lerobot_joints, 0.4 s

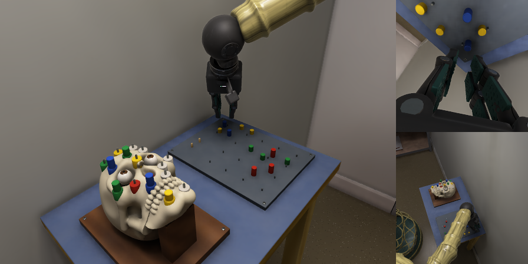R joints 127 33 48 110 -92 -70 112, 768 -187 54, 32 -28 -90, 67 74 0, 23. Torso joints 460. Camera 240 244 414, 71 -46 -54, -57 -82 -5
{"j1.pos": 126.7, "j2.pos": 32.6, "j3.pos": 47.5, "j4.pos": 110.0, "j5.pos": -91.9, "j6.pos": -70.3, "j7.pos": 112.5, "grip.pos": 21, "t1.pos": 460.5}

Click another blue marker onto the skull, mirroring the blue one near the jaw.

{"j1.pos": 125.9, "j2.pos": 32.1, "j3.pos": 46.7, "j4.pos": 110.2, "j5.pos": -93.0, "j6.pos": -69.2, "j7.pos": 113.6, "grip.pos": 21, "t1.pos": 460.5}
